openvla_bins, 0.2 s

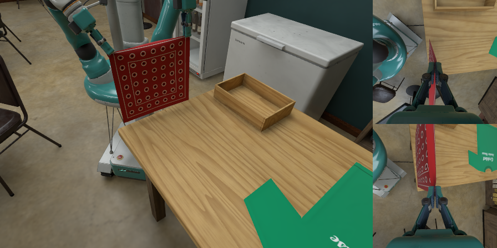R -267 -254 742, 55 67 50, 50 22 -84, 2. L 2 -366 866, 4 81 58, 53 47 -70, 2. Camera 1470, 3 -73 -68

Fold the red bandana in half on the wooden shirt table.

130 129 125 128 128 128 6 130 129 124 128 128 128 0
